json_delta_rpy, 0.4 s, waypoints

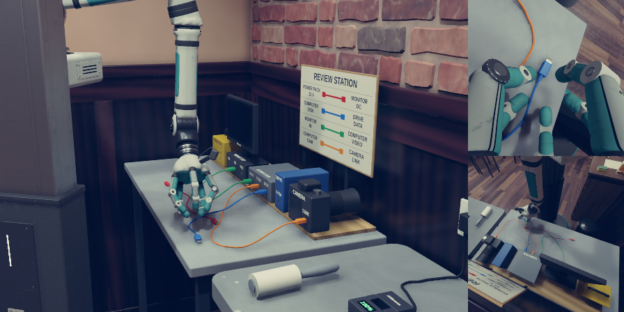R 89 -390 71, -57 -28 -77, -21 96 -19, 48, tips 0 -32 147, 30 -10 147, 19 26 146, -19 26 147, -30 -10 146. Base. Camera -1182 -823 550, 94 24 -24, 25 -97 -1

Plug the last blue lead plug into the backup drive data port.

{"arm": {"position": {"x": -43.5, "y": -21.0, "z": -36.3}, "rotation": {"roll": -0.7, "pitch": 0.4, "yaw": 1.1}, "thumb": {"thumb_x": 0.0, "thumb_y": -0.2, "thumb_z": 0.1}, "index": {"index_x": 0.3, "index_y": 0.0, "index_z": 0.1}, "middle": {"middle_x": 0.1, "middle_y": 0.3, "middle_z": 0.1}, "ring": {"ring_x": -0.3, "ring_y": 0.2, "ring_z": 0.1}, "little": {"little_x": -0.3, "little_y": -0.2, "little_z": 0.1}}}
